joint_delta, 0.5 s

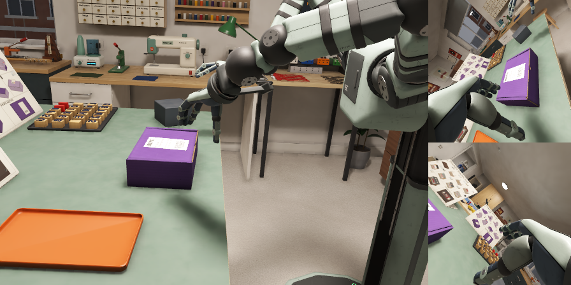R joints 146 8 10 133 -8 62 -20, 537 -127 192, 64 12 -76, 75 14 65, 81, tips 12 -10 103, 18 88 104, 3 89 105, -11 90 103. L joints 158 54 11 110 13 -21 -74, 507 277 180, 12 -11 -99, -74 65 -16, 81, tips 13 8 104, 18 -86 105, 3 -87 105, -11 -86 102. Torso joints 713. Base. Camera 415 1037 442, 8 -93 -36, -99 -10 5

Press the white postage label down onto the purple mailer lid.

R500500500500502500501500t500500500i500501500m500499500r500500500 L564531450502522475475500t500502499i500497499m500497500r500496500 B500500500
